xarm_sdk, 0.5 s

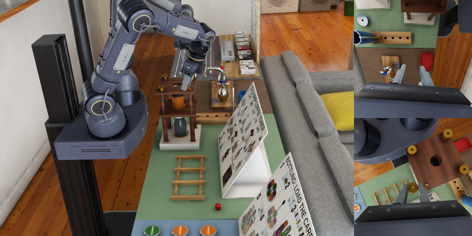R 356 -12 307, -35 13 -93, 35 94 0, 27. L 348 334 281, 0 0 -100, -100 8 0, 38. Base. Camera 474 -1479 933, -10 88 -46, 99 7 -7
right.set_servo_cartesian([356.0, -11.6, 306.7, 179.9, -21.8, 159.8])
right.set_gripper_position(207)
left.set_servo_cartesian([348.3, 334.3, 281.5, 179.9, -0.1, -94.8])
left.set_gripper_position(291)
base.move(0.0, 0.0, 0.0)

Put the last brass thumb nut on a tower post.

right.set_servo_cartesian([368.7, 28.4, 331.9, 179.9, -22.2, 157.3])
right.set_gripper_position(129)
left.set_servo_cartesian([348.3, 334.7, 281.3, 179.9, -0.1, -94.7])
base.move(0.0, 0.2, 0.0)
